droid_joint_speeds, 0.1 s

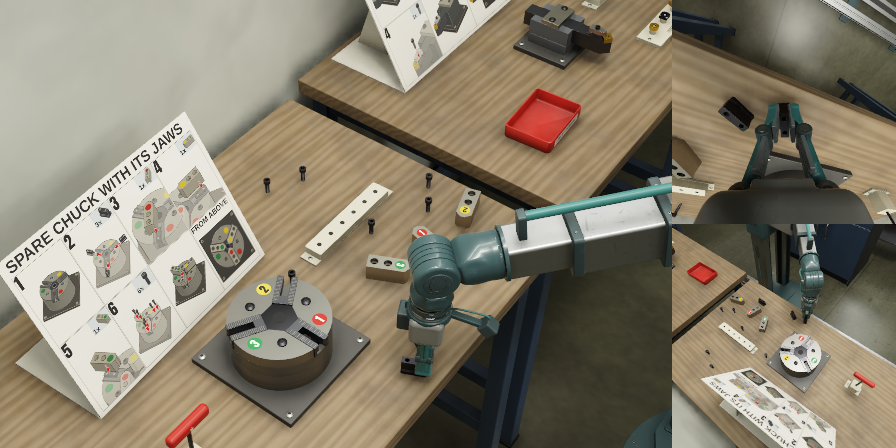R joints 46 81 109 74 0 -81 19, 495 -454 31, 1 0 -100, 91 42 1, 12. Torso joints 687. Base. Camera 1376 56 1390, -55 -43 -72, -61 79 -1

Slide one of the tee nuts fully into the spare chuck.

[-0.04, 0.24, 0.102, 0.103, 0.13, -0.48, 0.64, 1.00, 0.000, 0.000, 0.000, 0.00]
